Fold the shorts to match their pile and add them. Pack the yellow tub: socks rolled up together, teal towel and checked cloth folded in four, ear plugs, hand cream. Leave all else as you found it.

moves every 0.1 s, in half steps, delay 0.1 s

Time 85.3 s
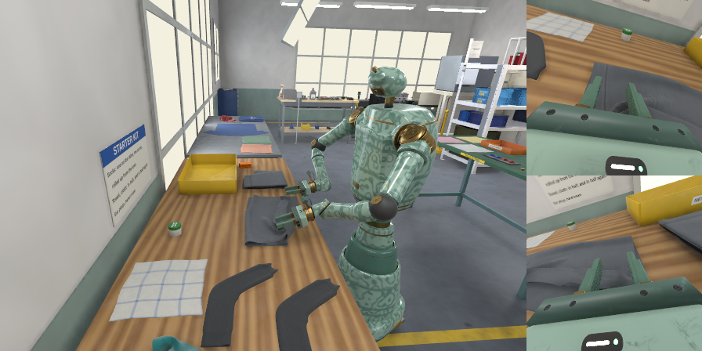C521 R538661614402517492491500600044e591611679 L520657522405530492491500600044e611610474

R545472505 L544472503e518494478
R552462504 L552460507e521490475
R541448503 L552448504e524488473
R527440503 L545442502e521488475
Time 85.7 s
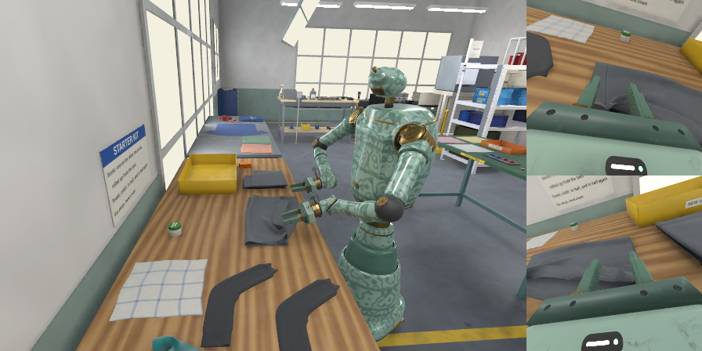C521 R547655615402518491491500600050e594611683 L529652523405530492492500600049e616609469

R513460502 L525460501
R503484500
hold
R500500500
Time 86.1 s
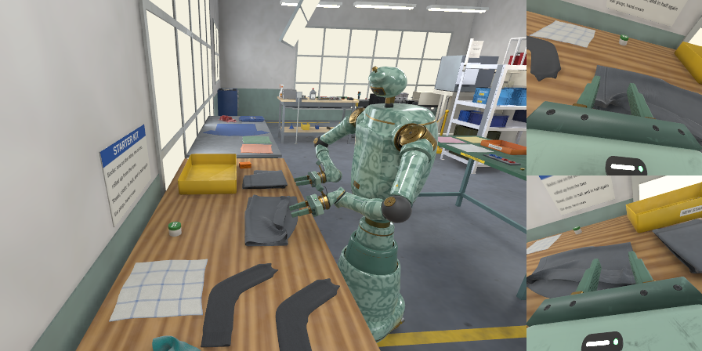C521 R550647615402518492491500600050e595608686 L535644523405530492492501600049e619607465

R501500499500500500500 L501496501
R501494499500500492500 L501492501502500493500
R500488497501500483500 L500490503502500485500
R499484496502498479500 L501488504501500480500
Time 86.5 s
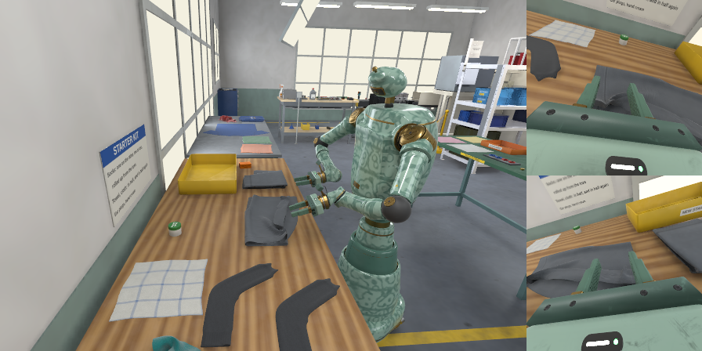C521 R550647615402520492492500600050e595608687 L535643523406532492491500600049e618607465

R497484497502498479500 L503486503501500480500
R499484499502500479500 L503486503501500480500
R500484497501500477500e487480506 L501486504502500479500
R500484497502500476500e484480504 L500486503502498479500
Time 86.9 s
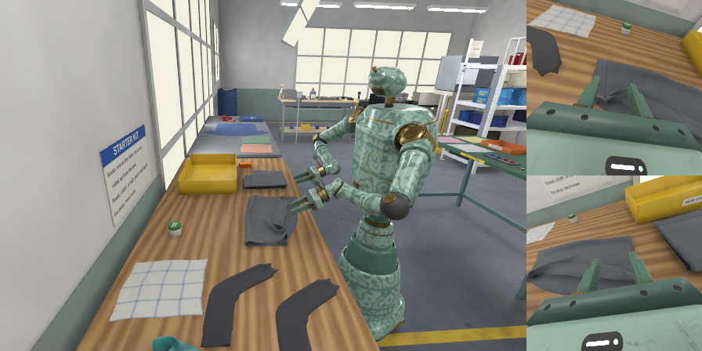C521 R550643615407536492491500600050e594604689 L535640524411545492491500600049e616604464

R500484497502500476500e486482502 L500484503501498477500
R500482497502500476500e486482502 L501484504501500477500
R500480497503500473500e484480501 L504484504501500477500e477474502
R502480496503500473500e485480498 L503482503502500476500
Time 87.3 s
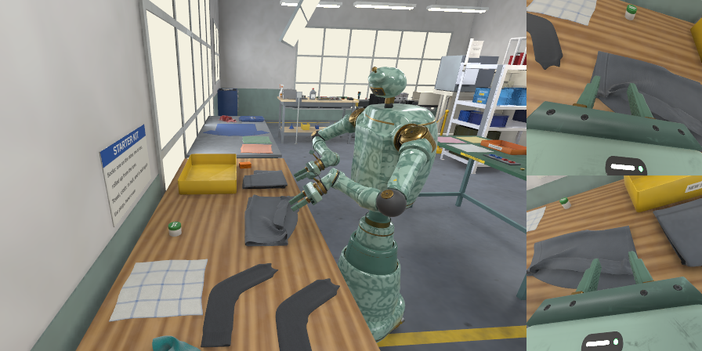C521 R550640614415552492491500600050e591600690 L536637525420560493491500600049e612601465

R502482496503500473500e482478498 L503482503501500475500
R500480497503500473500 L504482504501500475500
R502480496501500472500 L504482504503500473500
R504480496503500470500 L504482504503500473500
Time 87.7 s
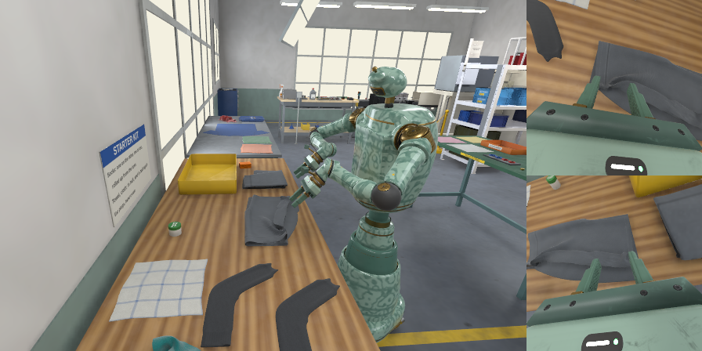C521 R550636613427568494491500600050e587595689 L536634526432573494491500600049e607595465

R503480497504500472500 L504480504501500475500
R503480497503500473500 L503482503501498475500
R503478497501500472500 L504480504502498476500
R503478497501500472500 L504480504502500476500
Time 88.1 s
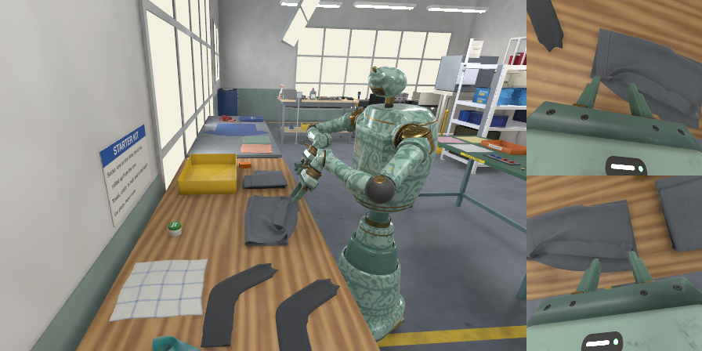C521 R550631613443582495491500600050e582590688 L537630527448585495491500600049e602590467

R504480496503500473500 L504480504502500476500
R504480496504500475500 L504482504502500476500
R503480497502500476500 L506482503501500477500
R503480497502500476500 L506482503501500477500
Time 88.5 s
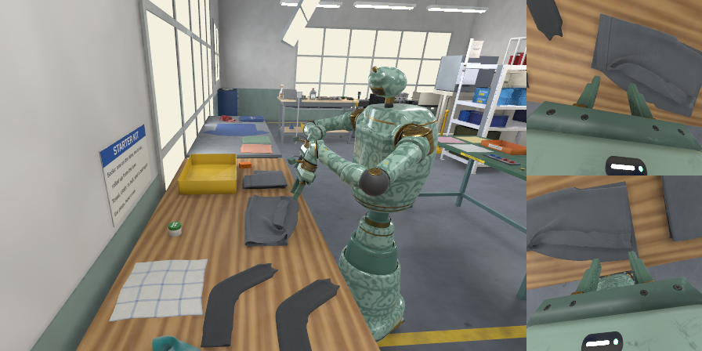C521 R551627612461592497491500600050e578583686 L538626528464593497491499600049e597584469

R504480499502500476500 L504482504502500479500
R503480497501500477500 L503482503501500480500
R504482496501500477500 L504484502501500480500
R503482497502500479500 L506482503501498480500
